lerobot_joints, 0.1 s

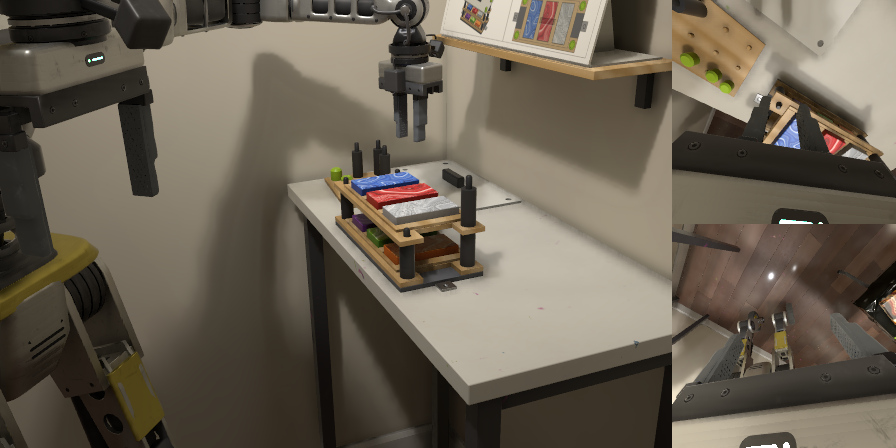R joints 114 56 -93 122 -69 97 -114, 348 -205 295, 0 0 -100, 0 -100 0, 110. L joints 83 88 -87 81 -89 85 -128, 361 576 151, 0 -1 -100, 86 -51 0, 34. Torso joints 452. Base. Camera 701 -591 465, -36 86 -37, 93 37 -5
{"right_j1.pos": 114.4, "right_j2.pos": 56.2, "right_j3.pos": -93.2, "right_j4.pos": 121.6, "right_j5.pos": -69.4, "right_j6.pos": 97.3, "right_j7.pos": -113.7, "right_grip.pos": 100, "left_j1.pos": 82.8, "left_j2.pos": 88.2, "left_j3.pos": -87.5, "left_j4.pos": 80.6, "left_j5.pos": -89.1, "left_j6.pos": 85.4, "left_j7.pos": -128.5, "left_grip.pos": 31, "t1.pos": 452.1, "forward.pos": 0.0, "left.pos": 0.0, "turn_left.pos": 0.0}

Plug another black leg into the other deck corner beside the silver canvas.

{"right_j1.pos": 114.4, "right_j2.pos": 56.2, "right_j3.pos": -93.2, "right_j4.pos": 121.6, "right_j5.pos": -69.4, "right_j6.pos": 97.3, "right_j7.pos": -113.7, "right_grip.pos": 100, "left_j1.pos": 80.7, "left_j2.pos": 91.3, "left_j3.pos": -87.8, "left_j4.pos": 75.7, "left_j5.pos": -88.2, "left_j6.pos": 83.1, "left_j7.pos": -133.0, "left_grip.pos": 31, "t1.pos": 452.1, "forward.pos": 0.0, "left.pos": 0.0, "turn_left.pos": 0.0}
